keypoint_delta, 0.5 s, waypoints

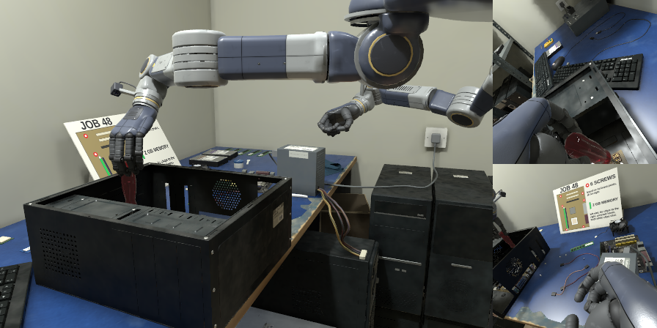R 271 196 1212, -27 56 -78, -92 9 39, 8, tips 18 30 106, 18 64 108, 7 43 74, -10 40 66, -21 40 59. L -266 209 843, -1 100 -1, 35 1 94, 23, tips 16 -28 125, 21 -67 126, 4 -64 125, -13 -59 121, -28 -61 109. Base. Camera 411, 0 24 97, 100 2 0

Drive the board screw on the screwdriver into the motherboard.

R500500500505499498496500501t500499500i500500500m500500500r500500499l499500499 L501511502487500485516501510t503474491i499522492m500503499r500500500l500500500 B500500500
